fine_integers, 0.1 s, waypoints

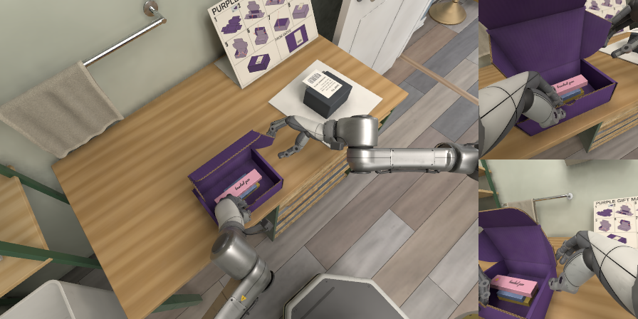R 637 -131 928, 22 69 -69, 97 -5 25, 41, tips 14 23 134, 25 80 136, 6 80 135, -11 82 132. L 567 50 860, -2 -39 -92, -100 5 0, 0, tips 17 -41 133, 23 -54 134, 6 -53 135, -11 -53 130. Base. Camera 365 145 1627, 40 -21 -89, -62 -78 -9
63724,-13110,92760,-17987,-18875,-10009,4065,1401,2301,13446,2476,8013,13551,634,7959,13529,-1090,8231,13179,56733,4988,85985,19405,-20491,4017,0,1699,-4071,13336,2337,-5440,13371,588,-5342,13481,-1123,-5325,13045,0,0,0

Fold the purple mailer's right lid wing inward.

63057,-10940,93209,-18607,-18989,-10216,3887,1360,2321,13441,2476,7713,13551,637,7921,13532,-1090,7931,13179,56764,5014,85980,19443,-20461,3991,0,1593,-7436,11648,2237,-4340,12871,536,-4212,12889,-1121,-4849,12812,12,-22,-5
